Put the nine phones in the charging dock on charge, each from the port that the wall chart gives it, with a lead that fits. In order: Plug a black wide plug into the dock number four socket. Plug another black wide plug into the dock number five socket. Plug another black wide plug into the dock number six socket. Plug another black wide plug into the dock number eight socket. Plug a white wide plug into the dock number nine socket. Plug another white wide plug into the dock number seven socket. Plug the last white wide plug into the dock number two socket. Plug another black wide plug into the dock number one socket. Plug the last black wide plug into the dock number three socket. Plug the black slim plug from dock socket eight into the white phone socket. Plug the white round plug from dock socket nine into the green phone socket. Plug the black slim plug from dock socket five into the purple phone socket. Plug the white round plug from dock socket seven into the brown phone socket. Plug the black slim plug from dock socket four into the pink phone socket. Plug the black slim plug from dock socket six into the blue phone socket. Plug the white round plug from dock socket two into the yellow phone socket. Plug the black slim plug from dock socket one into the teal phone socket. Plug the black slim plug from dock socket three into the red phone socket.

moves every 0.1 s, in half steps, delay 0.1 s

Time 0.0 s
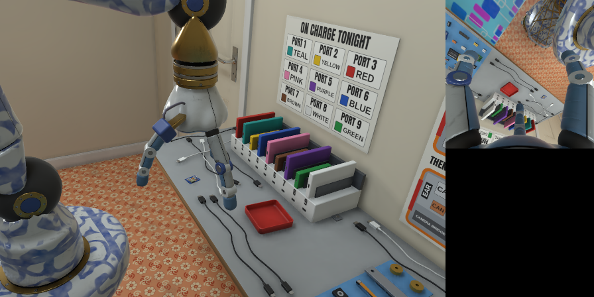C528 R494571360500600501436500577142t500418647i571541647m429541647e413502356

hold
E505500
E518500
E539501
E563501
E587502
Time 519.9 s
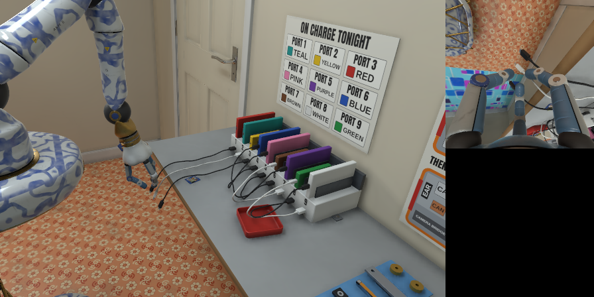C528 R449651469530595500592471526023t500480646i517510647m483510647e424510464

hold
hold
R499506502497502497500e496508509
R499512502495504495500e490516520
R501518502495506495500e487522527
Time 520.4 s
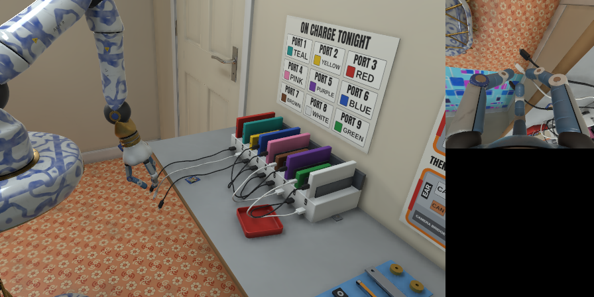C528 R449651470531595500592470526024t500480646i517510647m483510647e424510465

R504520501495506495500
R506522502497504495500
R504522499
R507522498
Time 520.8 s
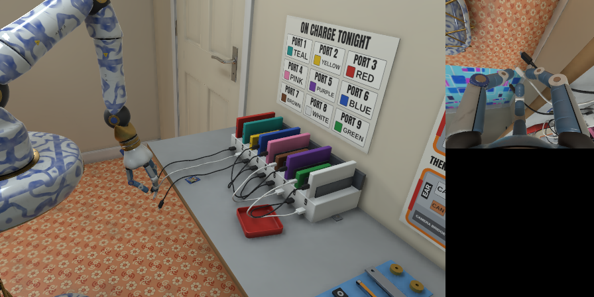C528 R449655470534594495592468524024t500480646i517510647m483510647e422515470

R506518500
R504510499
hold
hold
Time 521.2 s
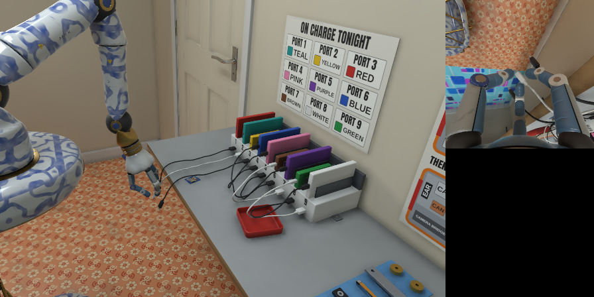C528 R451659470535594495592467524024t500480646i517510647m483510647e424519470

R500500500
Rt500505500i496497500m504497500
hold
Rt500505500i495497500m505497500
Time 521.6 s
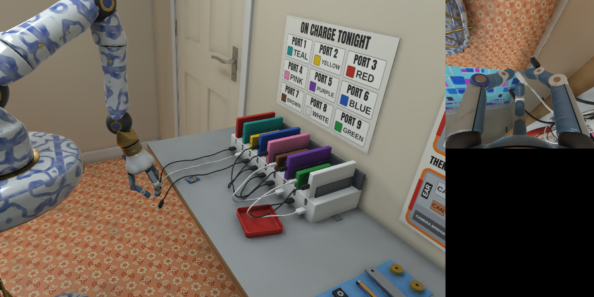C528 R451659470535594496592467524022t500481646i517510647m484510647e425519470

Rt500505500i495498500m505498500
Rt500505500i495498500m505498500
Rt500505500i499500499m501500499
Rt500505500i500500499
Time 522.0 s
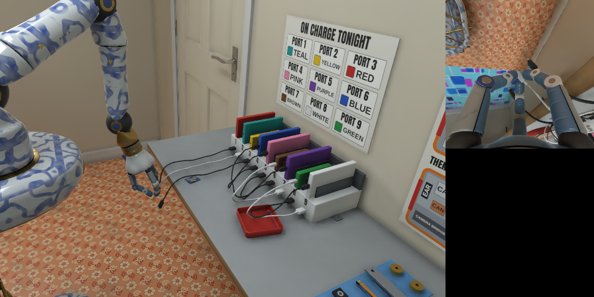C528 R451659470535594496592467524010t500488647i512507647m488507647e425519470

Rt500505500
Rt500505500m501500500
Rt500505500
Rt500505500m500499500
